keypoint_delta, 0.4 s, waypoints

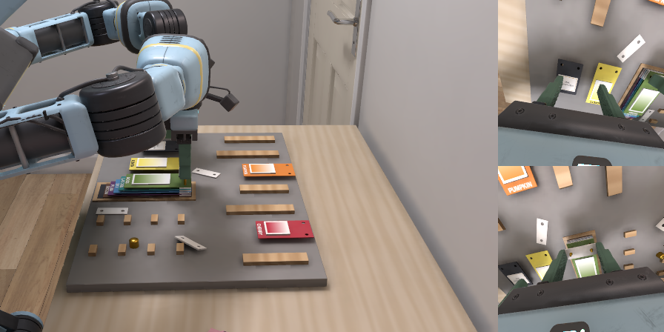R -106 535 1095, 0 100 -1, 7 -1 -100, 55. L -155 522 1258, 1 100 0, 8 0 -100, 65. Base. Camera 1410, 1 44 90, 100 -3 0

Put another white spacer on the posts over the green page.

R501520499497500512499500492 L501500500498500501498500501 B500500500
